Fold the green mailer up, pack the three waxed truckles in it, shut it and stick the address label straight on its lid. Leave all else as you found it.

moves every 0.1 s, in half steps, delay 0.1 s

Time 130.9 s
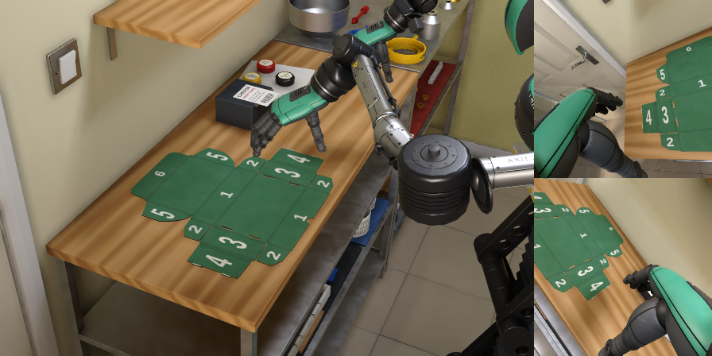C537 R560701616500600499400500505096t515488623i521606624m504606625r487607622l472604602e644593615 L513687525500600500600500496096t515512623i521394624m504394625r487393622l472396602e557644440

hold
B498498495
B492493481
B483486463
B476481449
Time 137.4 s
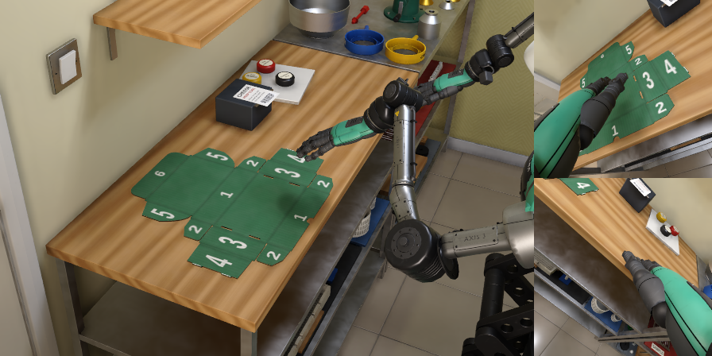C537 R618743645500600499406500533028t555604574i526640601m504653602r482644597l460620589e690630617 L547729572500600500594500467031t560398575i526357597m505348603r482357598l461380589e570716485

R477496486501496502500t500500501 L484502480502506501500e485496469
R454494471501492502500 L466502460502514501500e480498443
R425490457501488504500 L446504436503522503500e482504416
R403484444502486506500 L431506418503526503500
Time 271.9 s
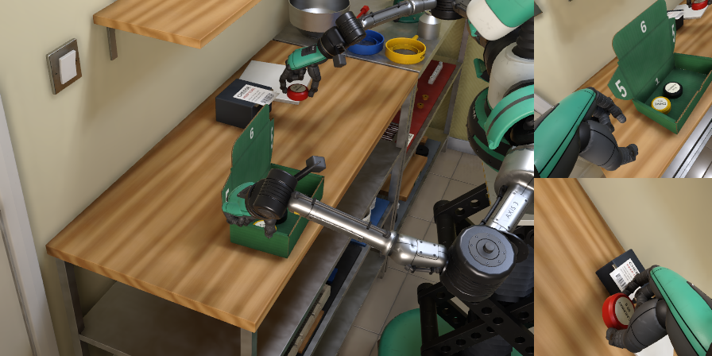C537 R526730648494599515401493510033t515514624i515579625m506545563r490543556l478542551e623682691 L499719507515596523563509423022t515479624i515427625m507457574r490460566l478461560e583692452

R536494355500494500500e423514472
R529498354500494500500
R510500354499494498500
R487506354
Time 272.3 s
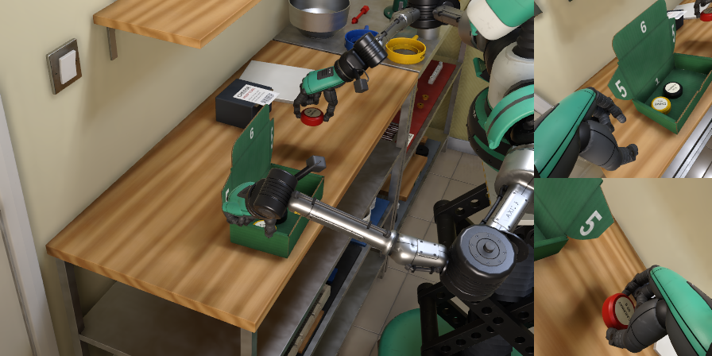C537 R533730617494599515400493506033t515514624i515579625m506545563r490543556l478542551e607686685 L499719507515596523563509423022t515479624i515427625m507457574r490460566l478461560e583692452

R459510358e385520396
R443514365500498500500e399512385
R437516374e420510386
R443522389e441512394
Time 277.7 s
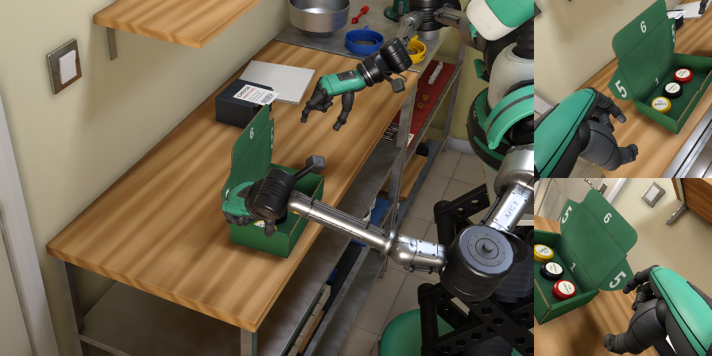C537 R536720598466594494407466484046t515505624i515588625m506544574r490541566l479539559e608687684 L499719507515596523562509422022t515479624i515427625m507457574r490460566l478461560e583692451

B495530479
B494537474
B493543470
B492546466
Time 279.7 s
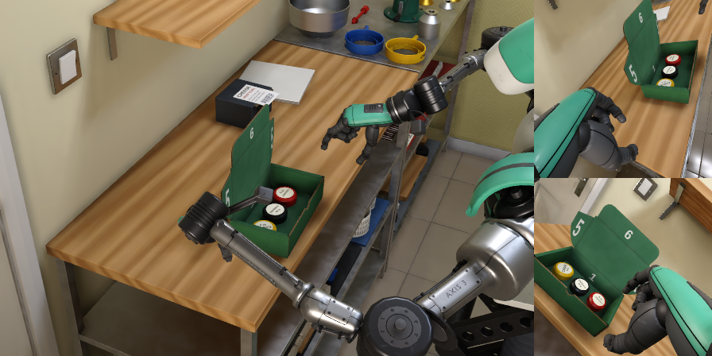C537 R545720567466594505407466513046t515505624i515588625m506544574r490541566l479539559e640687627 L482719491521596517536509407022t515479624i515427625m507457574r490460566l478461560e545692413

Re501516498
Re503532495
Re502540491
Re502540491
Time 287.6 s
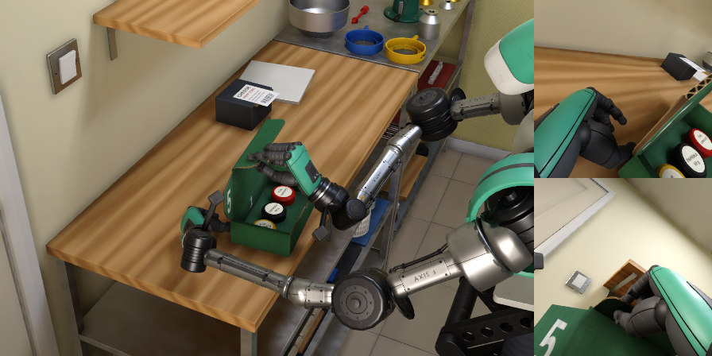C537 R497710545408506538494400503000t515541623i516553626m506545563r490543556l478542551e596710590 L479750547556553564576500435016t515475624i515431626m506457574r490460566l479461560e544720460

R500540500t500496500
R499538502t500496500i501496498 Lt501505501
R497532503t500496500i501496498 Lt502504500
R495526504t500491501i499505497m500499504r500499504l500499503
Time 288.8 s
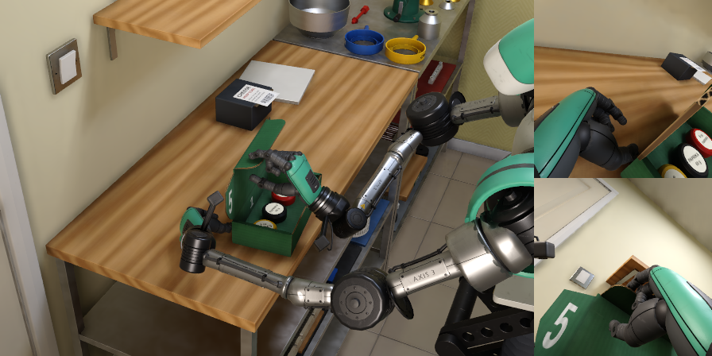C537 R498714545408512538489401504021t515524624i515577623m506543573r490541564l478540558e596711591 L478750546556553564576500434020t516478624i515431626m506457574r490460566l479461560e543719460

R506450498481500454500i500495502r500500501e503474524 L475488434500488500500
R512452497482500451500e499474519 L477486419500486500500t499498500
R519454501482500451500l500499501e496472516 L478480417500484500500
R532456512482500457500e502474522 L488468435498482501500t500499500
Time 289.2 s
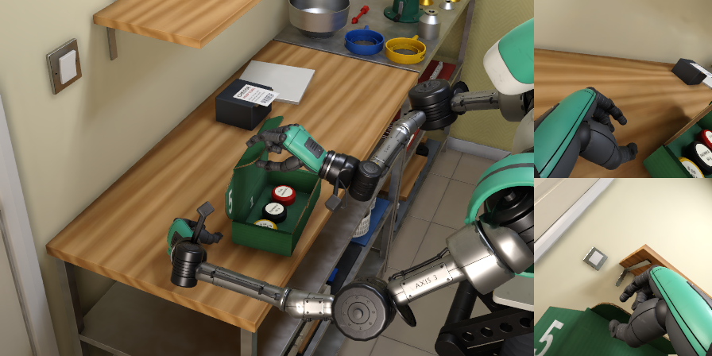C537 R499705545418547534457412518017t515524624i515571625m507543574r490540566l479540559e597705596 L472748533551553568580500440018t515477624i515431626m506457574r490460566l479461560e543720452

R543456525481498464500i500499500e513476530 L502448456496480501500
R545470548477494471500e536490546 L518424470494474502500
R543482569471492479500e559496562 L530404475492468502500
R542494590465490485500e586500575 L538392479493466504500
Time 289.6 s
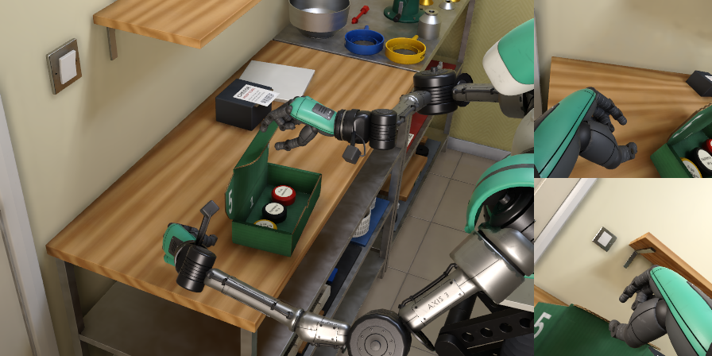C537 R508697550434572523434430528017t515524624i515570626m507543574r490540566l479539560e600701603 L471737522538555574589499454017t515476624i515431626m506457574r490460566l479461560e548722436

R544500604460488484500e610498579 L536390481495466504500
R546504610458486485500e623490575 L534404486496470501500
R546504610456486485500e628478563 L527424492496474501500
R544506610456486483500e626470549 L519458507496482499500
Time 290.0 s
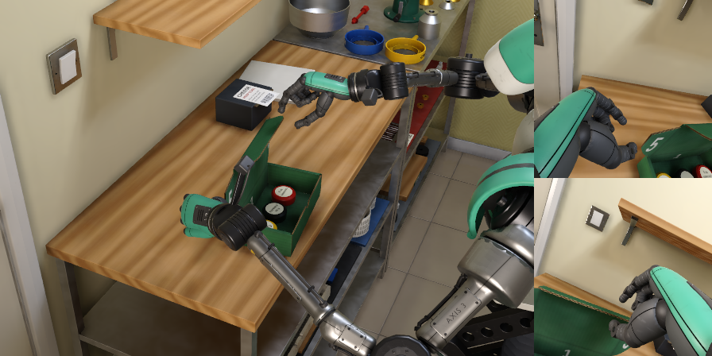C537 R518697570442581495424448539017t515524624i515570626m507543574r490540566l479539560e623700619 L478715518517560578598501478017t515476624i515431626m506457574r490460566l479461560e552715419

R539504607456488483500e614462534 L512484521498488499500
R522514598454494486500 L511508530
R500522587451500489500 L505518532
R475532574449506490500 L502516522
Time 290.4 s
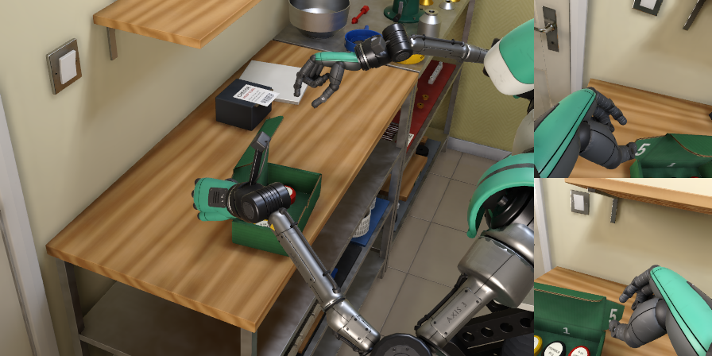C537 R526699591452580464416471546017t515524624i515570626m507543574r490540566l479539560e646693627 L481710521509562578599500488017t515476624i515431626m506457574r490460566l479461560e551715420

R456538558450512491500
R451544533460512493500
R457544508472510496500
R465540487485506498500
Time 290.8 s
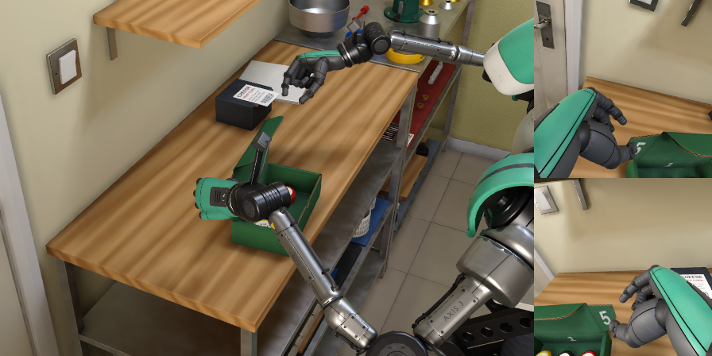C537 R519706603453566441419495558017t515524624i515570626m507543574r490540566l479539560e644697625 L481712524510562578599500488017t515476624i515431626m506457574r490460566l479461560e551716422

R473532479494504500500
R485516484
hold
hold
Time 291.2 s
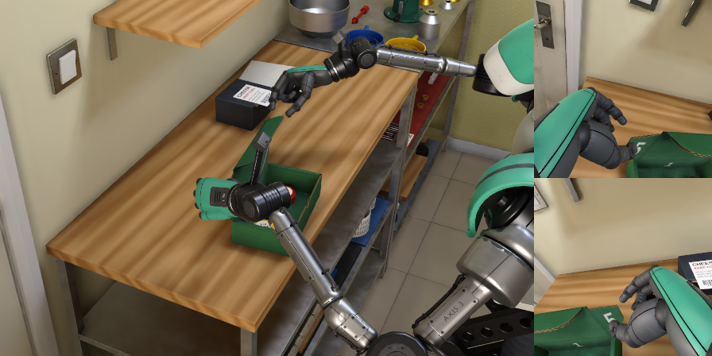C537 R513713601452561437420500561017t515524624i515570626m507543574r490540566l479539560e639701623 L481712524510562578599500488017t515476624i515431626m506457574r490460566l479461560e551716422

hold
R485502504502496499500t500501501i500497500 L506508507500496500500t500497500i500504500
R469506507502492499500t500504501i500494500 L511516516501492502500t500495500i500506500
R465518493499492498500t500504500 L510524526501492502500t500495500i500506500
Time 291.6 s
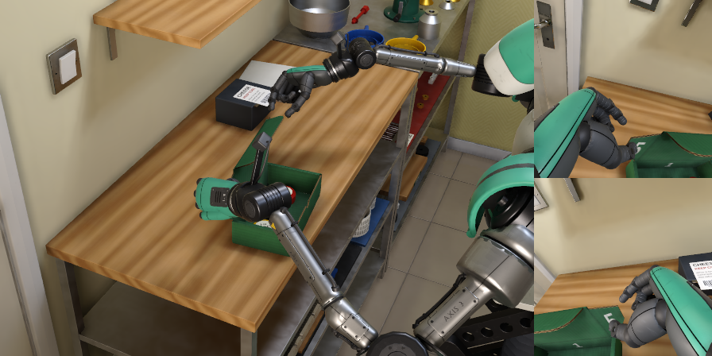C537 R511713601453562437420500560017t515524624i515569626m507543574r490540566l479539560e637702623 L482713524509562578599500489016t515475624i515431626m506457574r490460566l479461560e551716422

R471528477t500506500i500494500 L505528534t500495500i501506500
R478530467t500506500i501494500e481510491 L504524534t500496500i501506500
R488530464i501494500 L503518526t500496500i501506500
R495516476501500502500t500505500i501494500 L502510514t500496500i500506500
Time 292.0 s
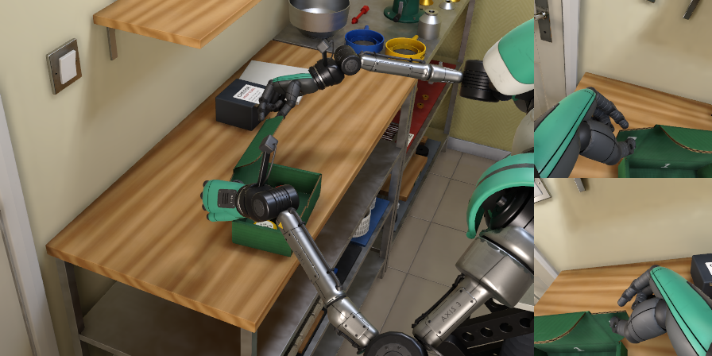C537 R505718597456562435418501557007t515530625i516562626m507543574r490540566l479539560e630704620 L483719531506562579600501492006t515469624i516439626m506457574r490460566l479461560e552720426

Rt500500499i500494500 Lt500495500i501506500
Ri500494500 Lt500495500i501506500
Rt500502499 Lt500497500i501505499
Rt500507499i501495498m500500499l500500499 Lt500496498i500505498r500500499
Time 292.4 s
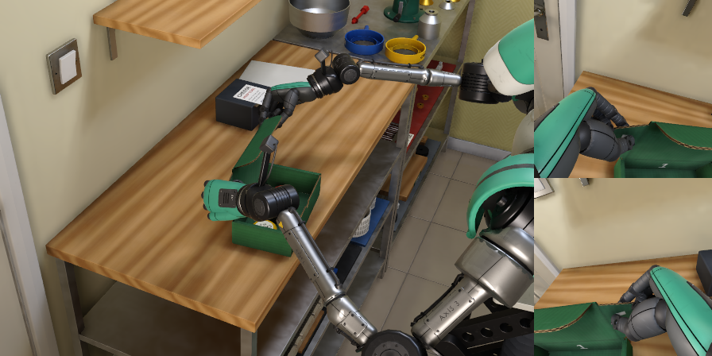C537 R504720594455562435418500557001t515533624i516555626m507543574r490540566l479539560e630705620 L483720533506562579600501492000t515465625i517446626m506457574r490460566l479461560e552721428

Rt501512498i502491496m500500497r500500497l501500498 Lt501492497i501508497m500500497r500500497l500500498
R500500500t501513496i502490495l501500497 Lt501489495i502511495l501500497
Rm500500497r500500497 Lt501489496m500500497r500500497
Rt501509497i501493497m500500497r500500497l501500497 Lt501489497i502511496m500500497r500500497l501499497
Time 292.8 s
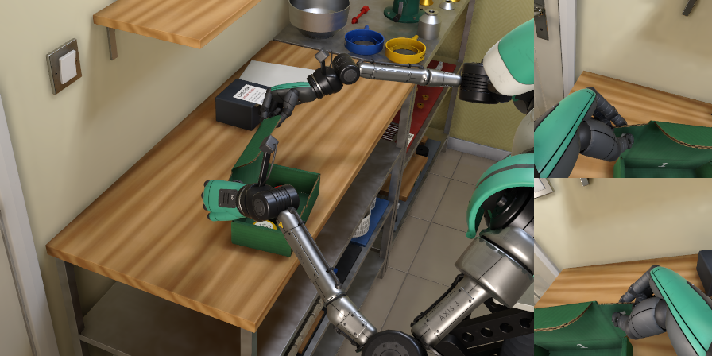C537 R504721594455562435418500557000t515537624i517551625m507543572r490540564l479539558e630705620 L483720533506562579600501492000t515462624i517449625m506456572r490460564l479461558e552721428

Rt500504499i500496499m500500497r500500497 Lt501489497m500500497r500500497
Rm500500497r500500497l500500498 Lm500500497r500500497l500500498
Rm500500497l500501498 Lm500500497r500500497l500500498
R501500502t501505499m500500497r500501498
Li501511495m500500497r500499498l500499498
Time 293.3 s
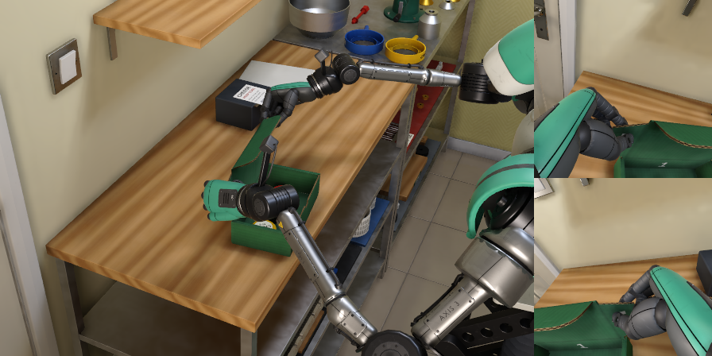C537 R504721594455562435418500557000t515537624i517552625m507543567r490540560l479540554e630705620 L483720533506562579600501492000t515462624i518449625m506456567r490460559l479460554e552721428

R501500502
Rm500501499r499501499l500501499
Rt500507498 Lm500499498r499499499l500499499
Rt500509498i501494498m500501499
R502500501500504500500t501511497i502492497m500501499r500501499l500501499 L502500499502496499500
R504500499498510501500t501512496i502490496m500500498r500501498 L504500499502490499500r500499499
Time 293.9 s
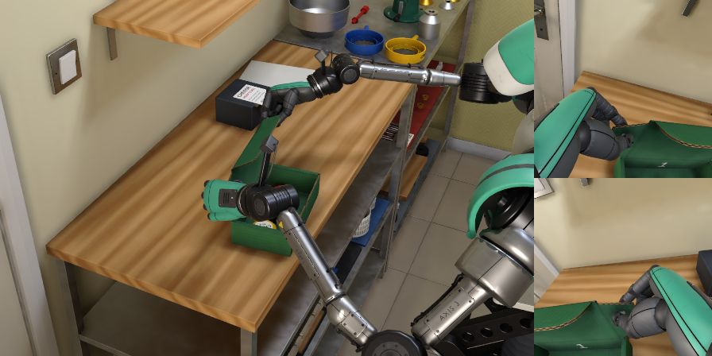C537 R504721594455562435418500557000t516537624i517552625m507544565r490541558l479541552e630705620 L483720533506562579600501492000t515462624i517449625m506456563r490459557l478459552e552721428

R507500496497518503500t501513495i502489495 L508498498502480501500
R510500493497526505500t501511496i501490496m500500499r500501499l500500499 L512498499504472501500
R512500490495532505500t500506498i500495498 L515498500506466500500
R513500488493536506500t501504499i500496499m500500501 L516498499508464500500e523530523
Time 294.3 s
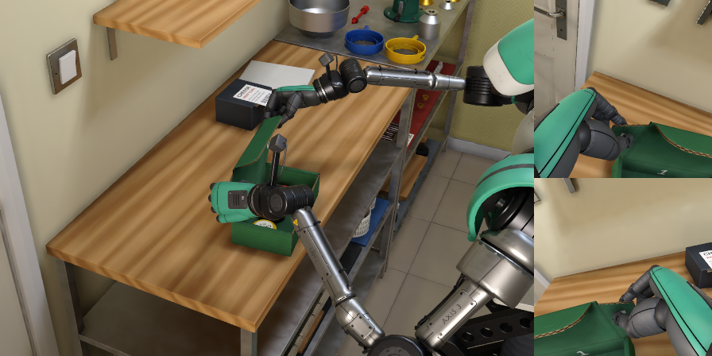C537 R505721593444559442428499569000t515538624i517552625m507545563r490543556l478542551e633707620 L484720532492559580600501509000t515462624i517449625m506455563r490458556l478458551e555725429

R511500487493536506500t502506498i501494498l501500501 L517498501509464502500t503488496i502513495r500499499l500500499
R510500485495534505500t502507498i501492497l501500500 L516500504509464502500
R510502483494534508500t503509497i502490496m500500499 L516502506509464502500
R509502479495534510500t503510497i502489496e492540471 L520500511509464504500
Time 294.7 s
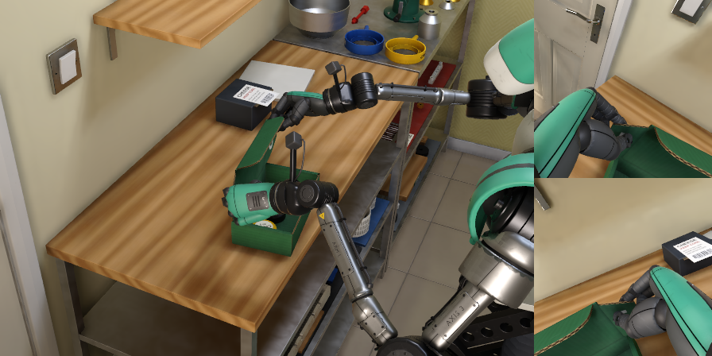C537 R508720592428555457448500585000t514539624i516553625m507545564r490543556l478542551e635714616 L487720532470554579594500535000t514461624i517448625m506455563r490457556l478458551e560732435

R507502475495534512500t504511496i502487495e484538467 L520500513510464505500
R505500474495534512500i502486494 L519498517510466507500
R502500472496534509500i502487495 L518500520509466508500
R499502467496532509500 L519502524508466506500t505492497e515516560
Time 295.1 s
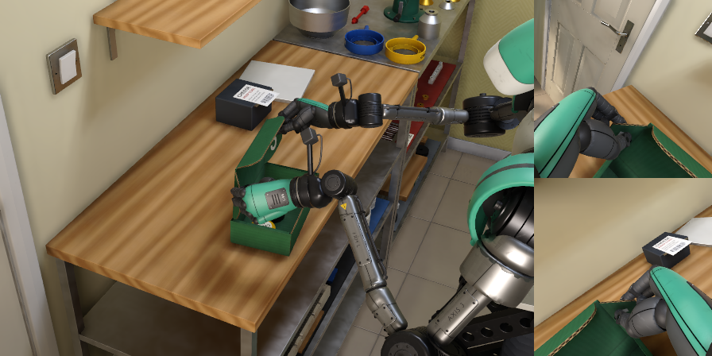C537 R509720590415547476472500596000t514542622i516554626m507545563r490543556l479542551e632722610 L489720533448547571581500559000t513459623i516447626m506455563r490457556l478458551e565739445

R496502466496526509500t504507498 L518502526508472506500
R497504468498518509500 L513502525505482505500
R503506474500510506500t503505498 L516504518503490503500
R512510478 L524508510503498503500
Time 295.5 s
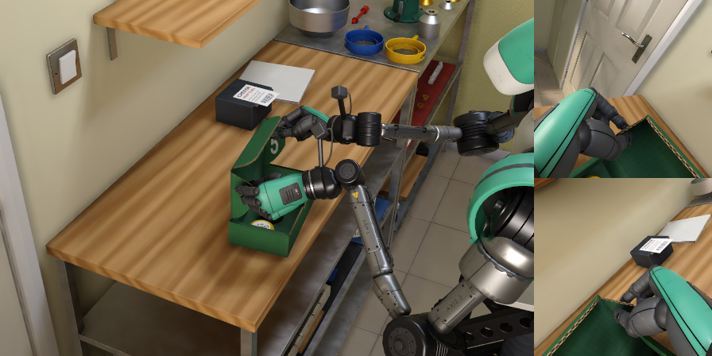C537 R509720586409541492491500600000t516542623i516556626m507545563r490543556l479542551e627728601 L491720536433541562568500573000t516460623i516446626m506455563r490457556l478458551e568741455

R523516479499498502500 L532514501503502503500t500491497
R529520479499498502500 L537518498
R532526481499498502500t501508497i503485494e528508504 L537522498502504501500
R530530481499498502500 L535528498503504503500
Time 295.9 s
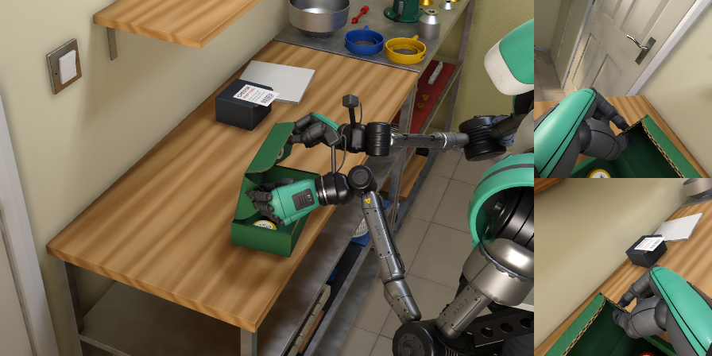C537 R514723583408538493492500600000t516540623i516555626m507545563r490543556l479542551e630731600 L497722534431538562567500574000t516461624i516446626m506455563r490457556l478458551e572743453

R528534482499496504500 L533532499503502503500
R524538483498496507500 L532534501505502505500i503517493e521504473
R520540484498498507500 L527538501505504505500
R517542487498498507500 L521540500505504505500
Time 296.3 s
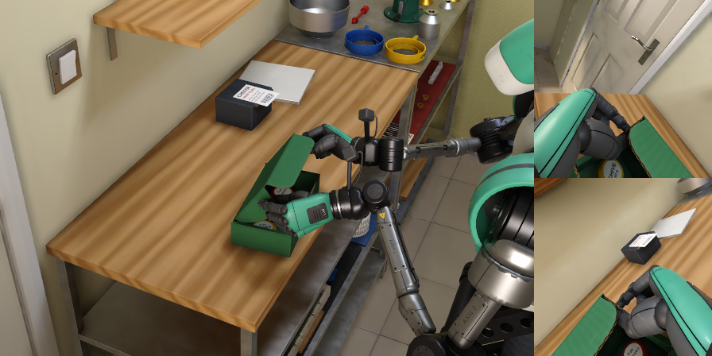C537 R521728581406532493492500600000t517540623i518555626m507545563r490543556l479542551e638732601 L504728533429533563567500575000t515461624i517446626m506455563r490457556l478458551e578745448

R514542492499500504500 L516538499505500505500
R510538497499502502500 L512534499503496503500
R506528498499502502500 L506524500501498502500
L502514501500500500500
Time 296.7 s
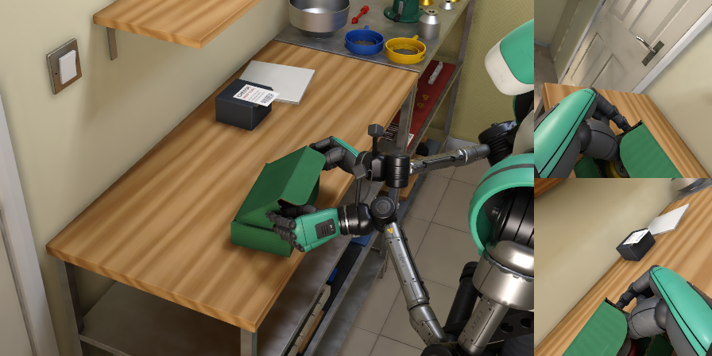C537 R524734581404527494494500600000t517539624i518553625m507545563r490543556l479542551e644735599 L507734531427527562565500576000t515462624i518448626m506455563r490457556l478458551e582745443

R498510499t500512496i501486495
R498508499499500496500
Lt502488496
Ri502488495
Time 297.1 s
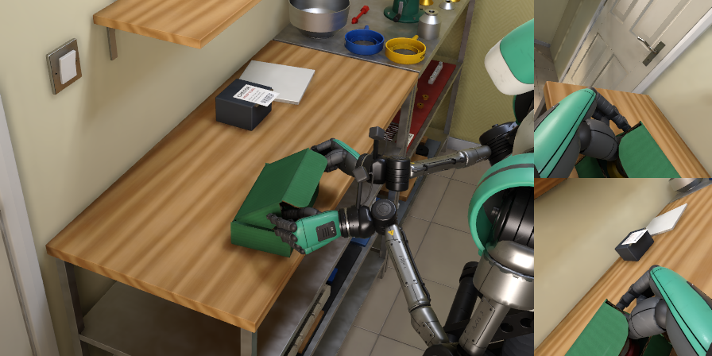C537 R525735581404526495495500600000t517538624i517552625m507545563r490543556l479542551e644735599 L507735531427527562565500576000t515462624i518448625m506455563r490457556l478458551e583746443

Rt501512496i502490496
Rt500505498i501495498
Rt500499500i500501500
hold
Rt500498500i500502500
Rt500498500i500502500
Rt500497500i500503500
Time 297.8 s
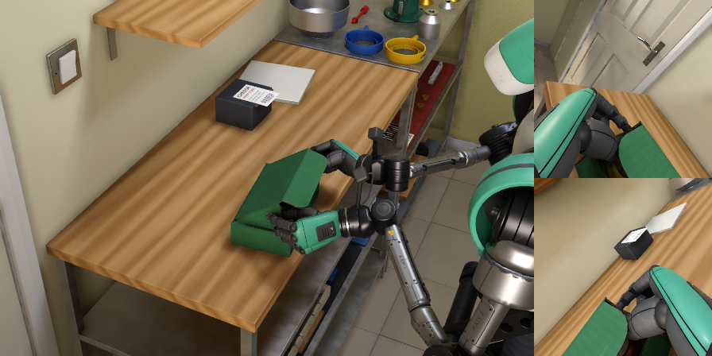C537 R524736581404527495495500600000t517536624i517555626m507545563r490543556l479542551e644735598 L507735531427527562565500576000t515462624i518448625m506455563r490457556l478458551e583746443

Rt500499500i499502500 Lt503488496
Ri499502500
Rt500501500i499501500
hold
Rt499500500i500502500m500500502r500498504l500498502
Rt499499500m500499507r500499504l501498506
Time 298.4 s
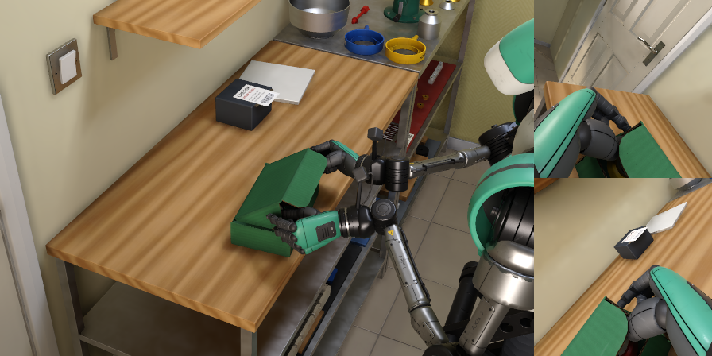C537 R524736580404528495495500600001t517535624i516558625m507545563r490543556l479542551e644735598 L507735531427527562565500576000t516462624i518448625m506455563r490457556l478458551e583746443

R514500498i500502500m500499505r500497505l500498505
R534500495t499499500m500498505r500499506e524494512
R546498501m500499504l500500502e537486521
R549494513502496499500e546480529
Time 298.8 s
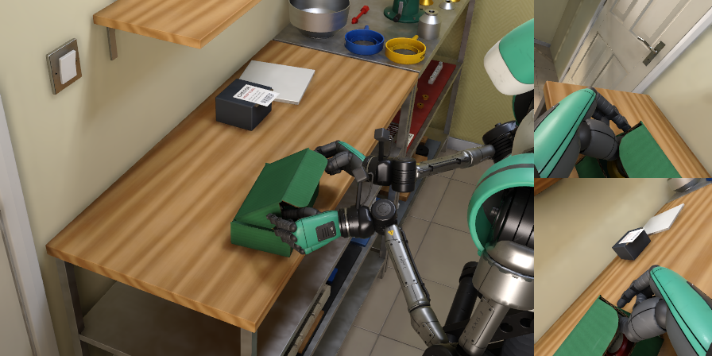C537 R528736580404528495495500600003t516534624i516560625m507543569r490540562l478539556e646735599 L507735531427527562565500576000t516462624i518448625m506455563r490457556l478458551e583746443

R538490523503488495500r500500502l500500502e546464543
R518488526503476489500m500500502
R504480536507460479500m499501502l500500502
R500476544509446473500l501500501
